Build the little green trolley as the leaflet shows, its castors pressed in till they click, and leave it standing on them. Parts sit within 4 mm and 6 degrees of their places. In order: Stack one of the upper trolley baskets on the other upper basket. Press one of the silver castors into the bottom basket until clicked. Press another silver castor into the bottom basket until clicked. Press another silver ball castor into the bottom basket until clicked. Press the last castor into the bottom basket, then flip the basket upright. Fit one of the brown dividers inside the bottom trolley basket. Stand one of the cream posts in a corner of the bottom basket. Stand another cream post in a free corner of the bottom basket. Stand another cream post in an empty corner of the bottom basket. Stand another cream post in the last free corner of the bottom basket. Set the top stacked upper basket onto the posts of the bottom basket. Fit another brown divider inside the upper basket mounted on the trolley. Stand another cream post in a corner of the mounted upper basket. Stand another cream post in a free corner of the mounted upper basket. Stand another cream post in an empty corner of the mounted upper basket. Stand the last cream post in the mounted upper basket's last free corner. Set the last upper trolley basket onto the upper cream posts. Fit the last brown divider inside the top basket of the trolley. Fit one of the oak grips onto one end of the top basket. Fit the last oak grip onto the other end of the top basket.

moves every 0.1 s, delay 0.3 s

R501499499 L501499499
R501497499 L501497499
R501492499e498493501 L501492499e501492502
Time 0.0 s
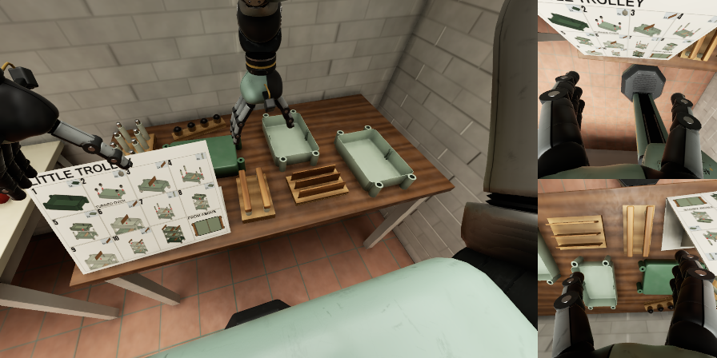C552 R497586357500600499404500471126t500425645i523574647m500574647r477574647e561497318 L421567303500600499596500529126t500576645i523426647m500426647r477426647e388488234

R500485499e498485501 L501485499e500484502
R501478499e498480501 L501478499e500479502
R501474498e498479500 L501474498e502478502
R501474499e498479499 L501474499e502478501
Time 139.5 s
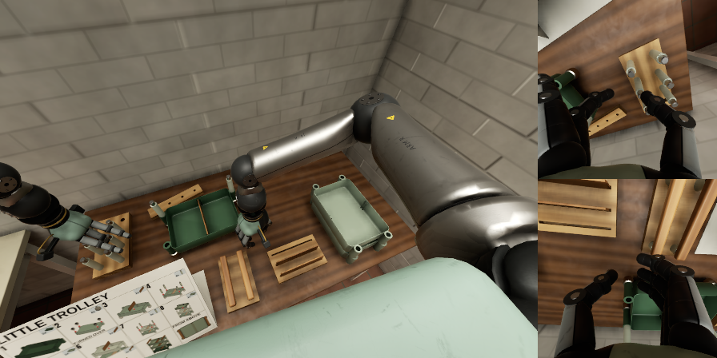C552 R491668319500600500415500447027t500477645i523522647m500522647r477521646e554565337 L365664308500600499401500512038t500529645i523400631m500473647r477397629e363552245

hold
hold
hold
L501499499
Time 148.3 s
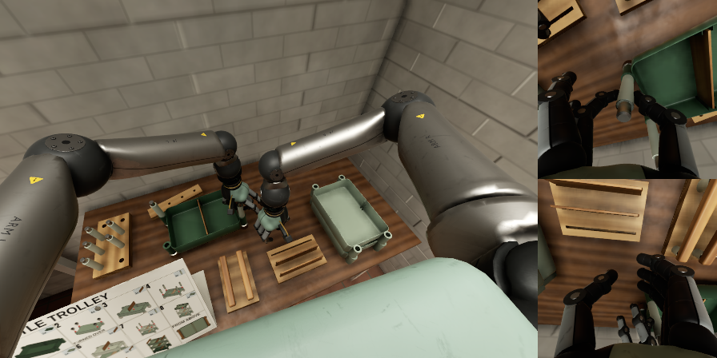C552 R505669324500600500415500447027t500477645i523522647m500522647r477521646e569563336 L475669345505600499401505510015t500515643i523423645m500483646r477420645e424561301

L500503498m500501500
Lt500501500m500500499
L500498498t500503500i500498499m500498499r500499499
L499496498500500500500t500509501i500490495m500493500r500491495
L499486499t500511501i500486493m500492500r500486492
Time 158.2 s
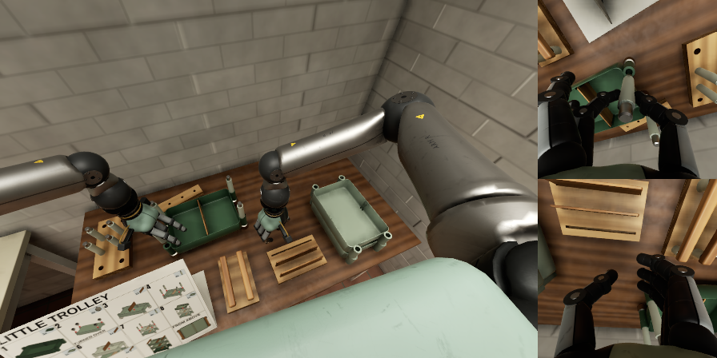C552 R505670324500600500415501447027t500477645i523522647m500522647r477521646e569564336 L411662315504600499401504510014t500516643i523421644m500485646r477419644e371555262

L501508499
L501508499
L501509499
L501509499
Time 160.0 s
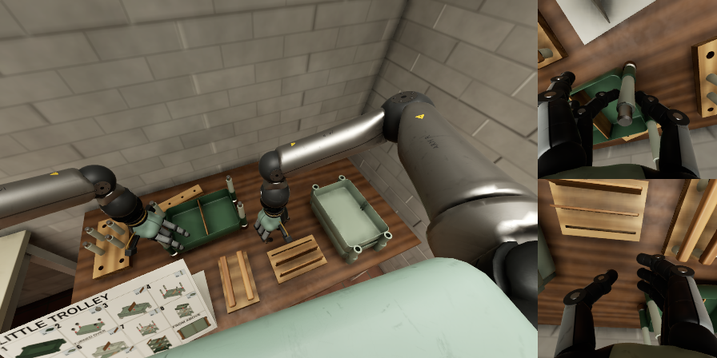C552 R506670323500600500415501447027t500477645i523522647m500522647r477521646e569564336 L411671315505600499401505510019t500519643i523421644m500482647r477419644e372560263

L501479499t500507501i500484490m500494500r500487491e499487501
L501469500t500502501i500488491r500488491
L501463499i500492494r500491493
L501461499i500495496r500494495
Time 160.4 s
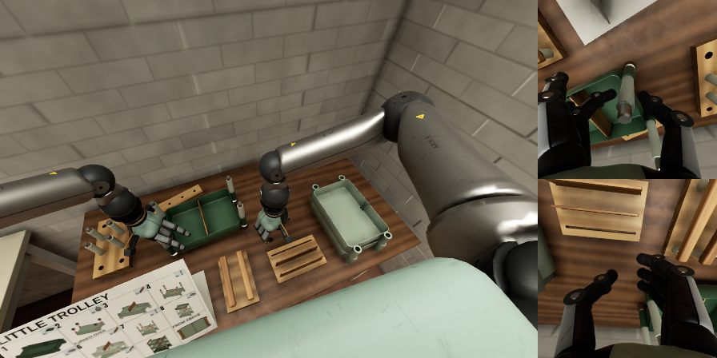C552 R506669324500600500415501447027t500477645i523522647m500522647r477521646e569563336 L411666315505600499401505510038t500529644i523406636m500473646r477407637e371557262

L501463499
L501470500r500498499
L501479499i500499499
L500489499
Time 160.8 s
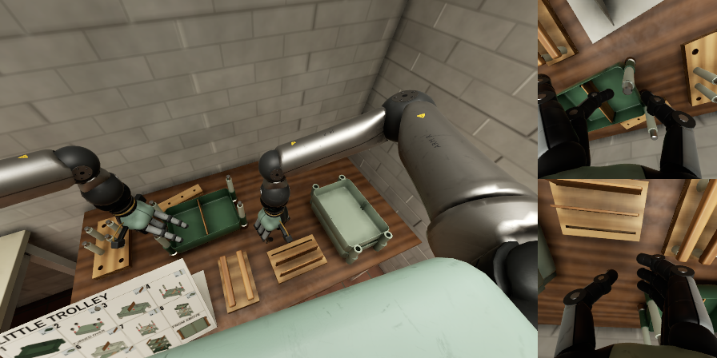C552 R505669324500600500415501447027t500477645i523522647m500522647r477521646e569563336 L411651315505600500401505510039t500529645i523398630m500473646r477399630e369549259

hold
hold
hold
hold
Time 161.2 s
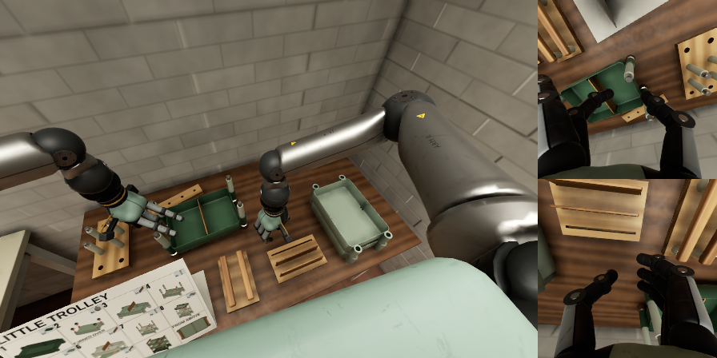C552 R505669324500600500415501447027t500477645i523522647m500522647r477521646e569563336 L411644315505600499401505510038t500529645i523399630m500473646r477397629e369546258

hold
L501500499
hold
L501500499
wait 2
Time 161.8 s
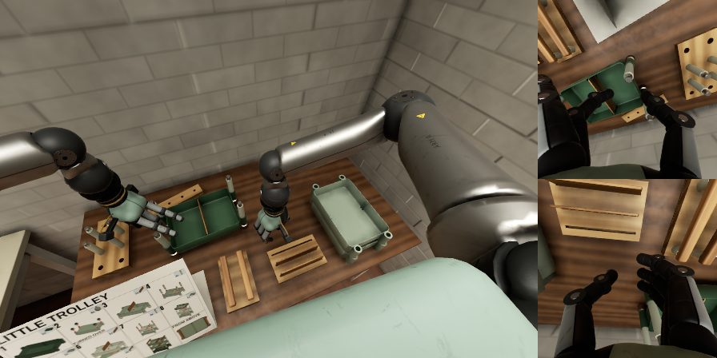C552 R505669324500600500415501447027t500477645i523522647m500522647r477521646e569563336 L411644315505600499401505510038t500529645i523399630m500473646r477397629e369547258

B500500499
B501498493
B502494482
B504490469
B506487457
B507484447
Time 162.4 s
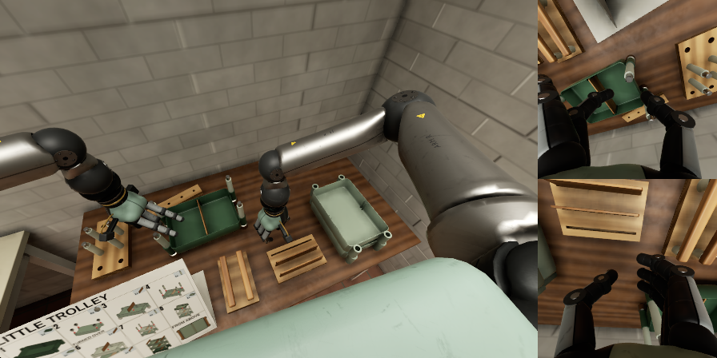C552 R506669324501600501415501447027t500477645i523522647m500522647r477521646e571563336 L411644315505600499401505510038t500529645i523399630m500473646r477398629e370547261

B507481437
B508479432
R502499498500500501500 B509478429
B509477424
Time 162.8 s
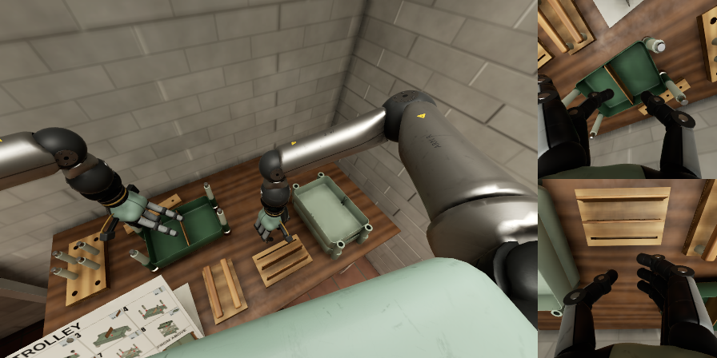C552 R506669324501600500415501447027t500477645i523522647m500522647r477521646e574563335 L411644315505600499401505510038t500529645i523399630m500473646r477398629e372547263

B508477424
B508478428
B508479432
B507482441
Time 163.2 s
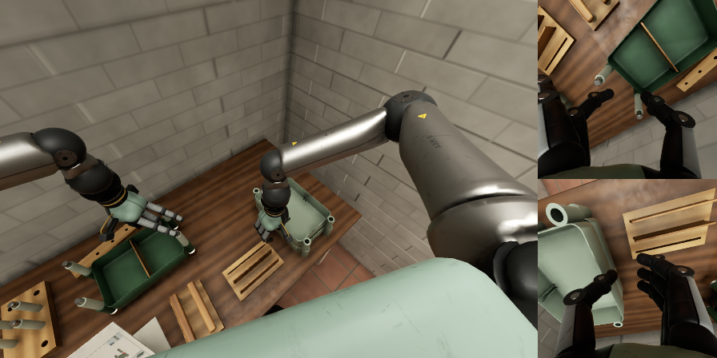C553 R506669323500600500415500447027t500477645i523522647m500522647r477521646e570563335 L411644315505600499401505510038t500529645i523399630m500473646r477398629e369547258

B506485448
B505488459
B504491471
B502495484
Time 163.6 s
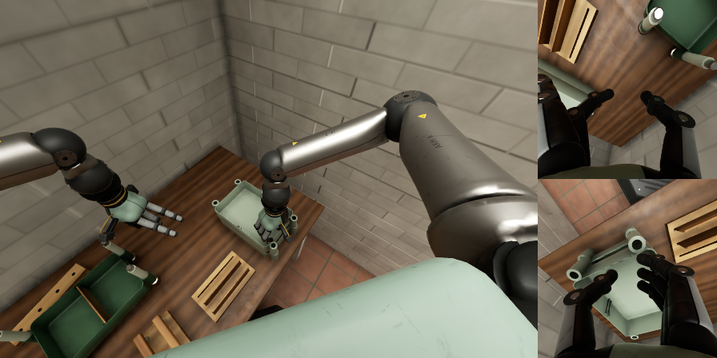C553 R505669323500600500415500447027t500477645i523522647m500522647r477521646e572563334 L411644315505600499401505510038t500529645i523399630m500473646r477398629e369547261

R499499499
hold
hold
hold
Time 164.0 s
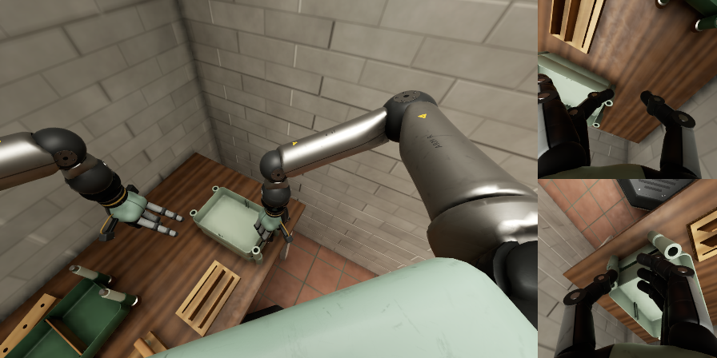C553 R505669323499600500415500447027t500477645i523522647m500522647r477521646e569563335 L411644315505600499401505510038t500529645i523399630m500473646r477398629e368547258

hold
hold
hold
hold
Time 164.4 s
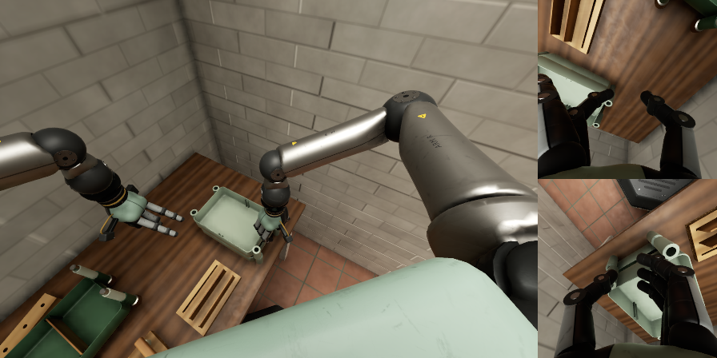C552 R506669324500600500415500447027t500477645i523522647m500522647r477521646e570563336 L411644315505600499401505510038t500529645i523399630m500473646r477398629e369547259

hold
Lt500502501i500499499m500499501r500501501
Lt500512504i500505505m500488504r500507506
Lt500529504i500515510m500472504r500517512
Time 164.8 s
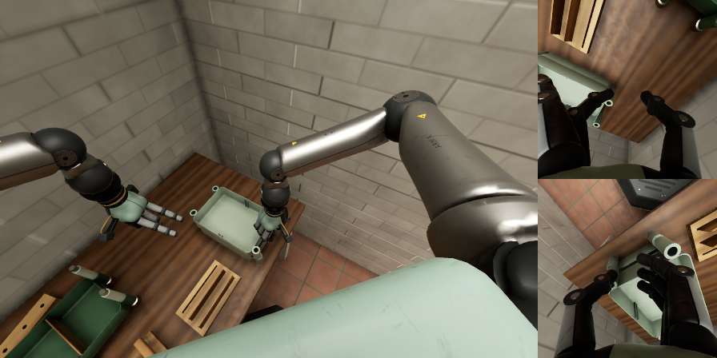C552 R506669323500600500415500447027t500477645i523522647m500522647r477521646e570563336 L411644315505600499401505510038t500529645i523399630m500473646r477398629e369547258

Lt500540501i500523514m500465501r500524515
Lt500536496i500521511m500469497r500521511
Lm500478496r500513506
hold
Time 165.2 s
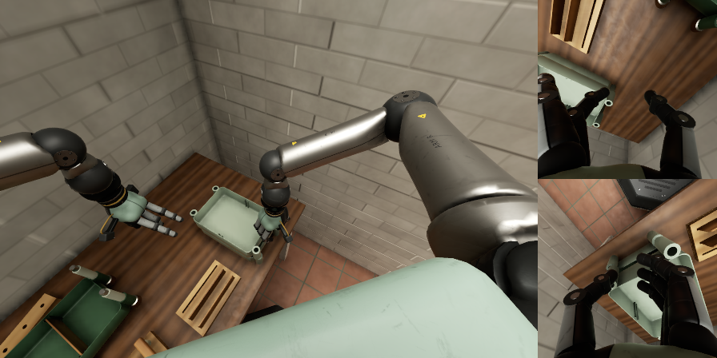C552 R506669323500600500415500447027t500477645i523522647m500522647r477521646e570563336 L411644315505600499401505510074t500546649i523409638m500454651r477409638e369547258

hold
Lt500503499
R500499499500503500500t500498500i500502500m500502500r500502500 L504502503500501500500t500494500i500504501m500503500r500504501
R499500500500509500500 L510507511500504500500t500489500i500507500m500507499r500508500
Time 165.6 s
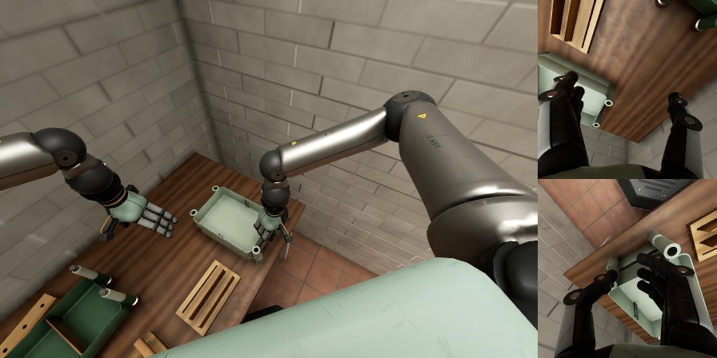C552 R506669323500600500415500447027t500477645i523522647m500522647r477521646e570563336 L411644315505600499401505510126t500573645i523425646m500427647r477425646e369547258

R497500500500516500500t500498500 L518512521500506501500t500488500i500510500m500509499r500510500
R495500501500522500500 L524517530501508502500t500491500i500510500m500510500r500510500
R495500501500526501500 L528521535501510502500t500493500i500510500m500510500r500510500
R494500500500528501500r500501500 L530522537501511501500t500495500i500511500m500510500r500511500
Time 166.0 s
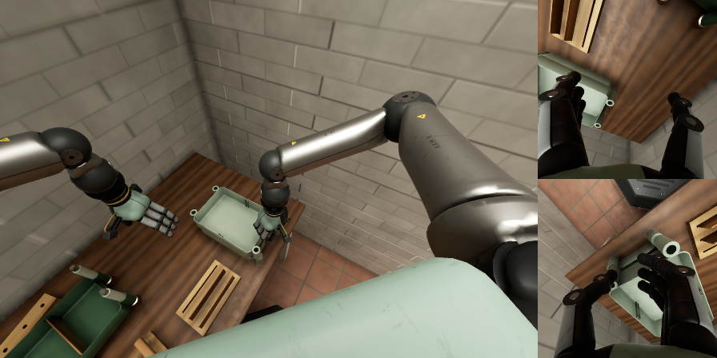C552 R505669324500600500410500455030t500475645i523523647m500523647r477523646e569564336 L414647319505600499401505514117t500567645i523431647m500432647r477432647e373548265

R494500500500529500500 L531522538501511501500t500495500i500511500m500511500r500511500
R493500500499529500500e493505500 L530522537501511502500t500495499i500511500m500511500r500511500
R494500500500528500500e494504500 L529521537501511502500t500494499i500511500m500511500r500511500
R494500501500527500500e494504500 L528520536501511501500t500493499i500511500m500511500r500511500
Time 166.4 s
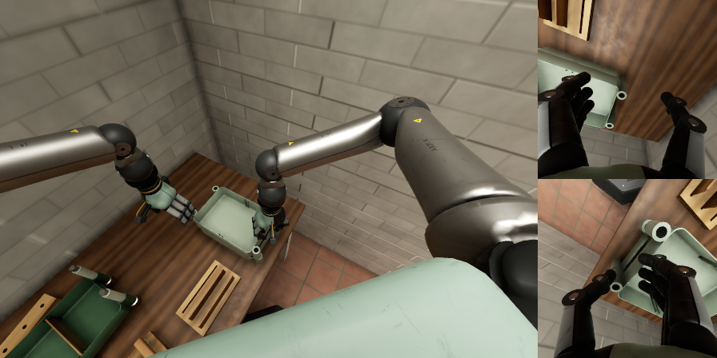C552 R502669324500600500400500499031t500475645i523524647m500524647r477524646e567567335 L427657336503600499405503530094t500558646i523446647m500446647r477446647e388554282

R494500500500525500500e492496502 L526519532502510501500t500492500i500512500m500511500r500511500
R496500499500519500500e492494502 L519514524502507501500t500491500i500512500m500512500r500512500
R497499499500512500500e496497501 L512508515501505501500t500490500i500512500m500512500r500512500
R499499499500505500500 L505503506t500490500i500512500m500512500r500512500
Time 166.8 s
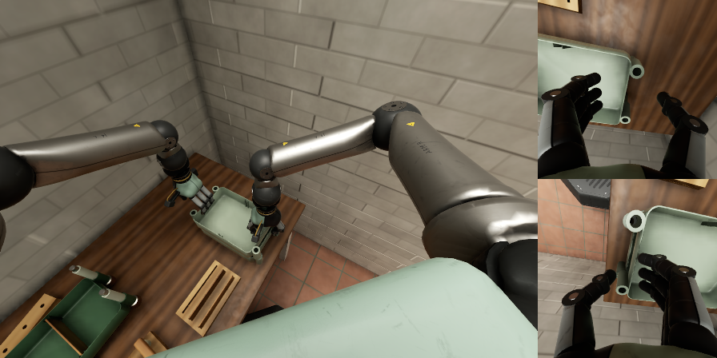C553 R499670324500600500408500540031t500475645i523524647m500524647r477524646e564568335 L439667352501600499411501546074t500551645i523460647m500459647r477460647e408560294

Lt500491500i500505500m500505500r500505500
Lt500490500i500505500m500505500r500505500
Lt500489500i500503500m500504500r500504500
Lt500488500
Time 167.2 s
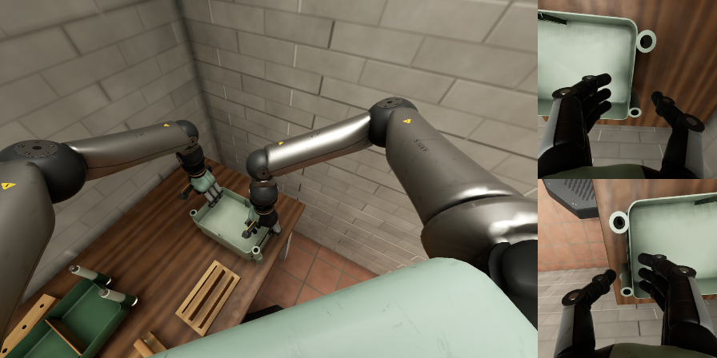C552 R498669325500600500413500549031t500475645i523524647m500524647r477524646e563567335 L442670357500600500413500550051t500540645i523473647m500472647r477472647e415562297

Lt500491498i500506499m500506499r500506499
L499499499t500499500i500501500m500501500r500501500
Lt500498500
Lt500498500r500498500
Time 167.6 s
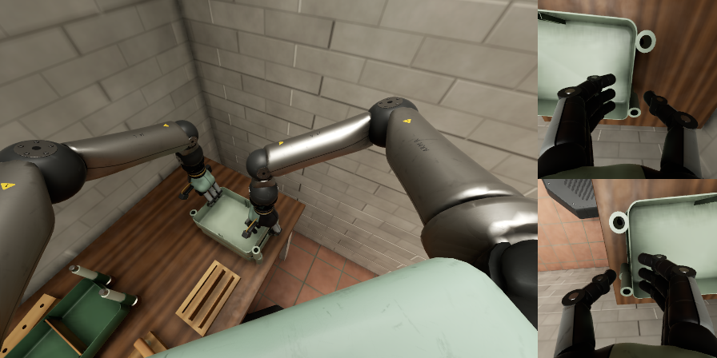C552 R498669325500600500413500549031t500475645i523524647m500524647r477524646e563567335 L443670357500600500413500550037t500530645i523475647m500476647r477476647e415562297

Lt500497500
L500499498
R500501499t500501500i500499500m500498500r500499500 L500500498t500499500i500502500m500502500r500501500
R497508500t500505500i500495500m500495500r500496500 L498508498t500497500i500505500m500505500r500505500
R495517501500501501500m500495500 L496517497t500496500i500505500m500505500
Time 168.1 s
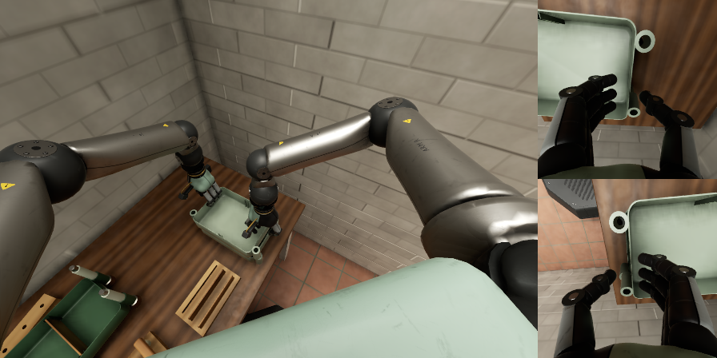C552 R498670325500600500413500549031t500475645i523524647m500524647r477524646e563567335 L442670357500600500413500550032t500526645i523477647m500477647r477476646e415562297

R495525501t500505500i500495500m500495500r500496500 L497525497t500496500i500505500m500505500r500505500
R497529501500500500500t500504500r500496500 L498527499t500496500
R498525500t500507498i500496499m500496499r500497499 L499524499t500500501i500501500m500501500r500500501
R499518499t500501500i500499500m500499500r500500501 L500517499t500494498i500504499m500504499r500503499
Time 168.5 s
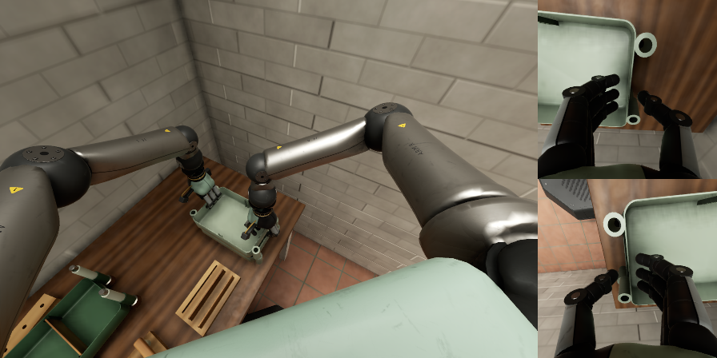C552 R497677325500600500413500550022t500479645i523519647m500519647r477520646e561571335 L441677357500600500413500549024t500523645i523481647m500481647r477481646e416567297

R500510499t500501500m500499500r500500501 L501509498t500499500i500501500m500501500r500501500
Rt500499501m500501501r500499501 Lt500498500i500501500m500501500r500502500
R500499499r500498500 L499499499t500492498i500504499m500504499r500505499
Lt500499500i500499500m500499500r500501500
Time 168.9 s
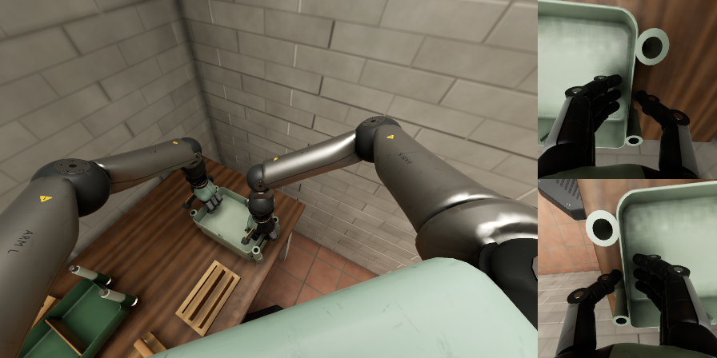C553 R496686325500600500413500550016t500482644i523517646m500517646r477519647e559577333 L441685356500600500413500550017t500519644i523484646m500484646r477483646e420572297

Lr500499500
Rt500502500i500499500m500497500r500498500 L500499498t500502501i500500501m500500501r500500501
R500500499t500505500i500495500m500494500r500494500e498497501 Lt500497501i500504500m500504500r500504500
Rt500505500m500494500 L500500498t500497501i500505500m500505500r500505500
R500500499t500505500i500495500m500493500r500494500 L500500499t500496501i500505500m500505500r500505500
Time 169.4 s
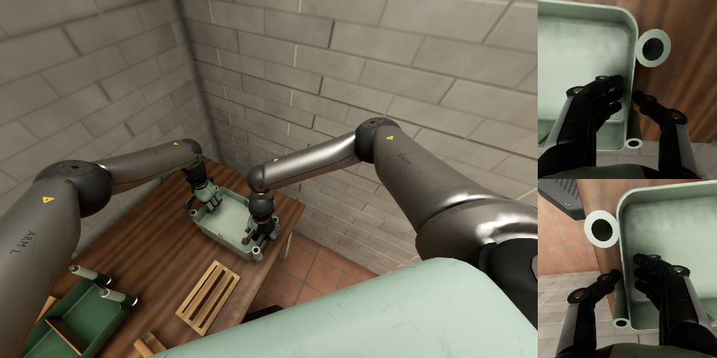C552 R496686325500600500413500550018t500482645i523517647m500517647r477517647e560577333 L441685357500600500413500550016t500517644i523484646m500484646r477484646e420573297

Rt500505500i500495500m500493500r500494500 Lt500495500i500505500m500505500r500505500
Rt500505500i500495500m500493499r500494499 Lt500495500i500505500m500505500r500505500
Rt500505500i500495500r500494499 Lt500494500i500505500m500505500r500505500
Rt500500499i500495500m500498499 Lt500495500i500505500m500505500r500505500
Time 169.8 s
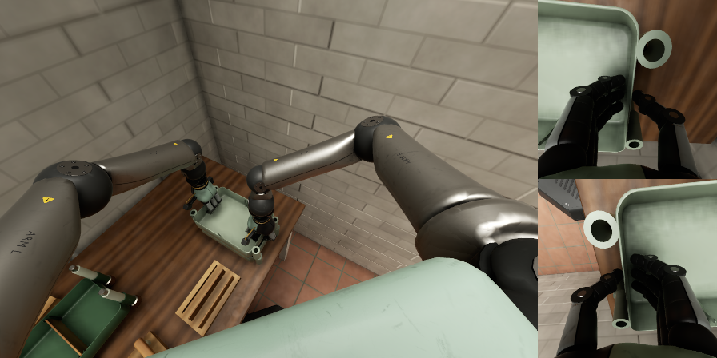C552 R496686326500600500413500550006t500487645i523512647m500510647r477511647e559576334 L441685357500600500413500549008t500514645i523489647m500489647r477489647e420573297

Rt500507497i500497499m500495498r500496499 Lt500494497i500503498m500503498r500503498
Rt500524486i500489494m500486493r500488494 Lt500478487i500512494m500512494r500512494
Rt500536474i500482489m500478488r500480489 Lt500465474i500520489m500520489r500520489
Rt500539469i500479488m500476486r500477487 Lt500462469i500523487m500523487r500523487
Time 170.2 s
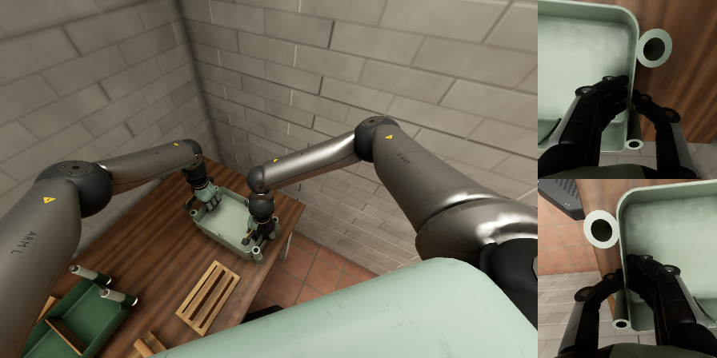C552 R496686326500600500413500550000t500489645i523507647m500507647r477507647e559576334 L441685357500600500413500550000t500511646i523493647m500493647r477493647e420573297

Lt500462470i500523487m500523487r500523487
L500498498
R500496499t500537471 L500496498
R500486499r500477487 L500486498
R500473499 L500472498e492480502
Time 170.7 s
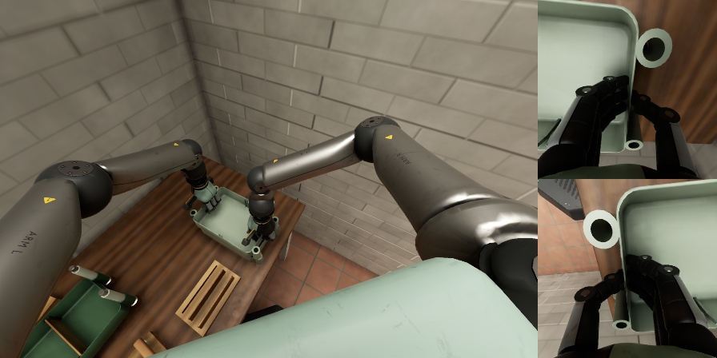C553 R496686325500600500413500550000t500492644i523506646m500506646r477506646e559576333 L441686356500600500413500549000t500508644i523494646m500494646r477494646e420573296

R500459499 L500459498
R501452498 L501452498
R501448499e503464506 L501447498
R501449499e499456505 L500448498
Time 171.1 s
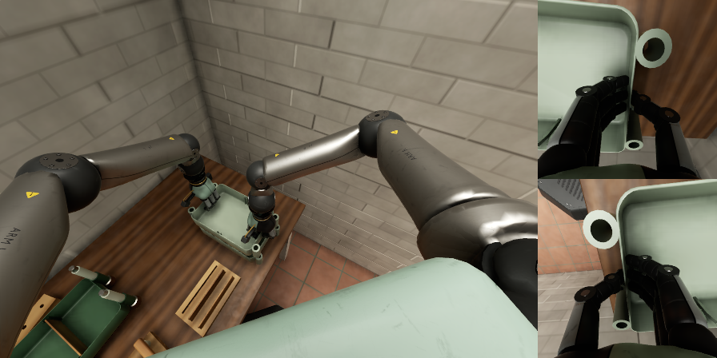C553 R496676325499600500413500550000t500492644i523505646m500506646r477506646e561571334 L441676356500600500413500549000t500508644i523494646m500494646r477494646e416565296

R500449499e498449504 L500449499
R501452498e498455500 L500452498
R501459498e499464498 L500459498500500500500
R501466499e499467497 L500465499e500478498
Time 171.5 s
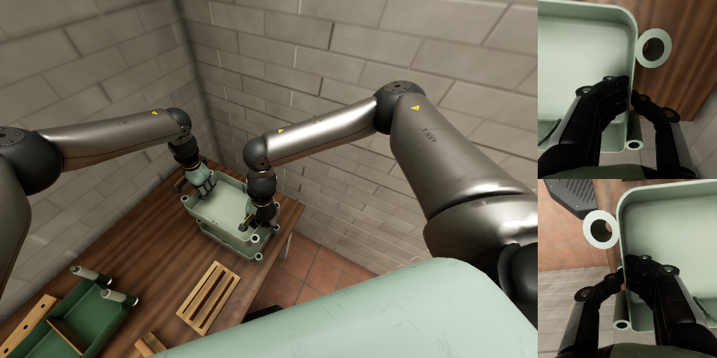C552 R496655326499600500413499550000t500492644i523506646m500506646r477506646e562553337 L441654356500600500413500549000t500508644i523494646m500494646r477494646e410552295

R502482498e498481498 L500482498e503487499
Re498494499 L500493499e503496501
Le504501502
L499499500
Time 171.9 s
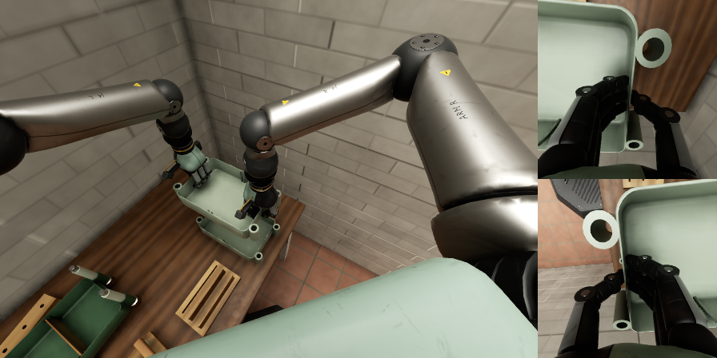C552 R496640326499600500413499550000t500492644i523506646m500506646r477506646e563539336 L441640356500600500413500549000t500508644i523494646m500494646r477494646e408543294

R500499499
B499504506
B496512519
B493522533
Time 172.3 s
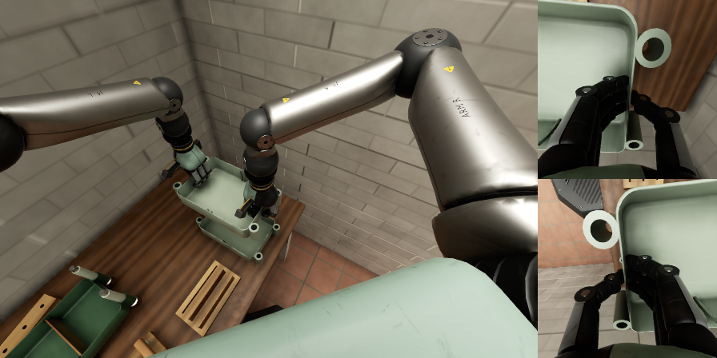C553 R496641325499600500413499550000t500492644i523506646m500506646r477506646e563539335 L441640356500600500413500549000t500508644i523494646m500494646r477494646e408543294

B490530546
L493498496501500499500 B487537558
B484542566
B483545569
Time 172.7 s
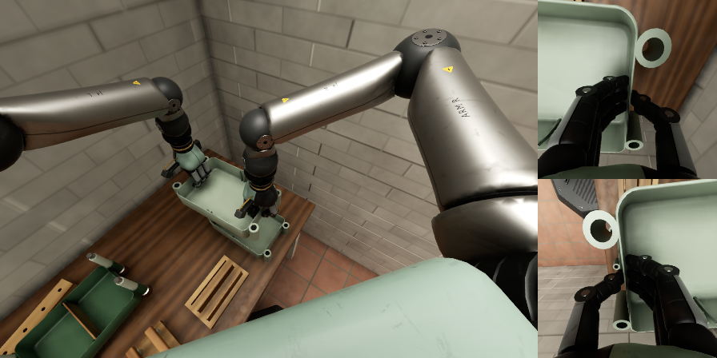C553 R495641325499600500413499550000t500492644i523506646m500506646r477506646e565539334 L440640355500600500413500549000t500508644i523494646m500494646r477494646e410542296

Ri500480489m500475486r500476486 L502497498 B483546571
B483544571
B485541566
B487537558
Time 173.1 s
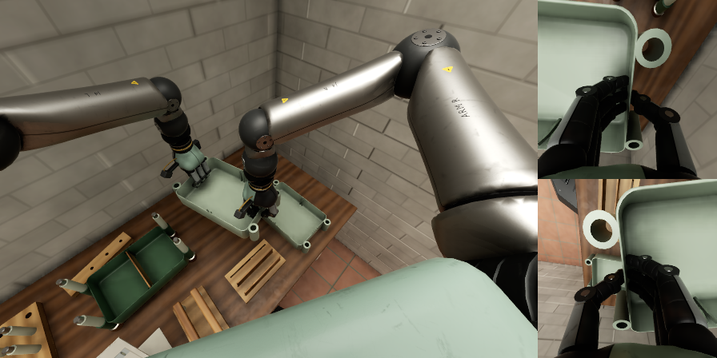C553 R496641325499600500413499550000t500492644i523506646m500506646r477506646e569539335 L441640356500600500413500549000t500508644i523494646m500494646r477494646e413543298

B489531549
B492523537
B495515524
B498506510
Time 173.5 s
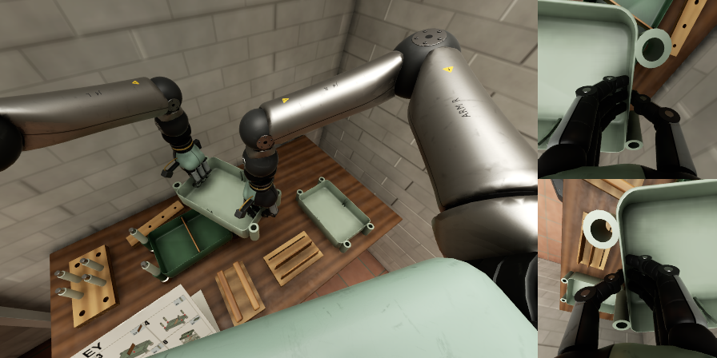C552 R497641326500600500413500550000t500492644i523506646m500506646r477506646e567539336 L442640356501600500413501549000t500508644i523494646m500494646r477494646e412543297

hold
hold
hold
hold
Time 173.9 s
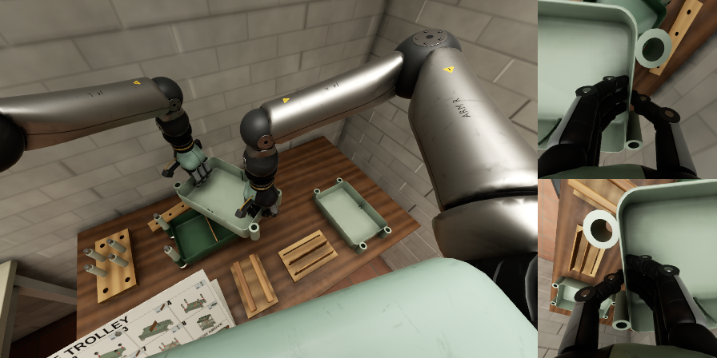C552 R497641326499600500413499550000t500492644i523506646m500506646r477506646e563539336 L441640357501600500413500549000t500508644i523494646m500494646r477494646e408543294

Lt500463472r500523487
hold
hold
hold
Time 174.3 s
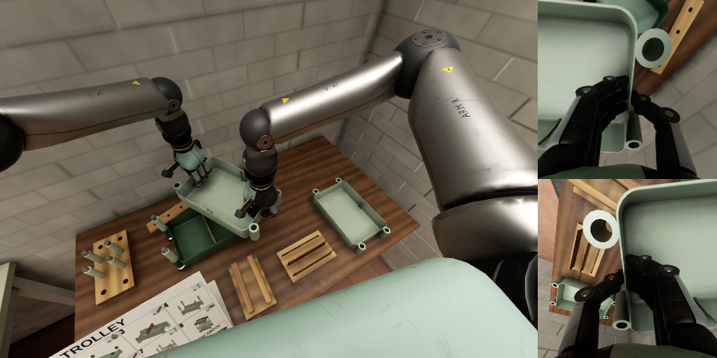C552 R496641325499600500413499550000t500492644i523506646m500506646r477506646e563539336 L441640356501600500413501549000t500508644i523494646m500494646r477494646e408543294

R499498503500496500500 L495498496500496501500
R497498507500492499500 L488498492500492501500
R494499511500489499500 L483499488501489500500
R492500514500486499500 L480500485501486500500e483499491
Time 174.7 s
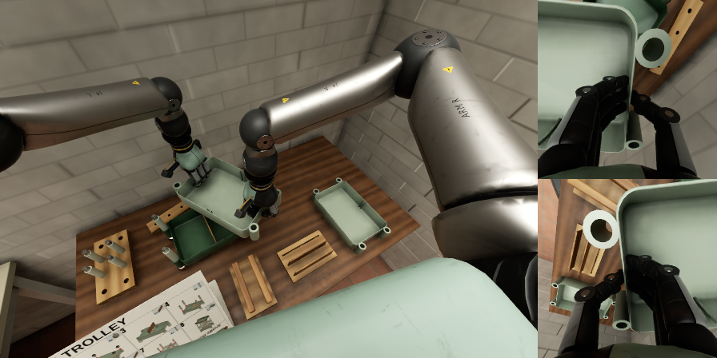C553 R496641326499600500412499547000t500492644i523506646m500506646r477506646e562539336 L440640356500600500412500547000t500508644i523494646m500494646r477494646e407543294

R491500516500485500500 L479501484500485500500e483496490
R490500517500485500500 L480500484500485500500e484497490
R489500517501484499500 L481500483500484500500e483500489
R488500517501484499500 L483500483500484500500
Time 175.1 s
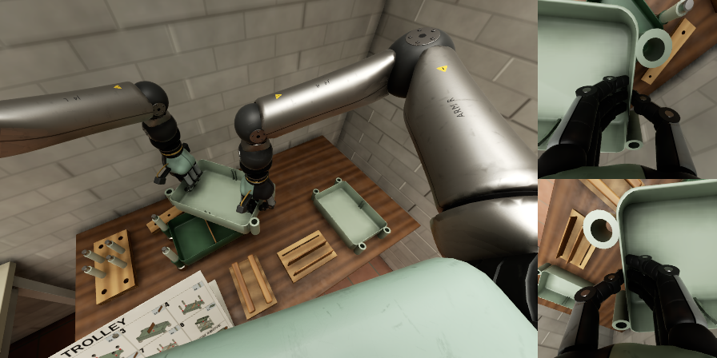C553 R492642334500600500404500526000t500492644i523506646m500506646r477506646e560539336 L431641350500600500404500526000t500508644i523494646m500494646r477494646e399542289

R487500518500485500500 L483500483500484500500
R486500518500485500500 L485501483500485500500
R486501517501485500500 L487501483500485500500
R484500517501485500500 L487500483500485501500
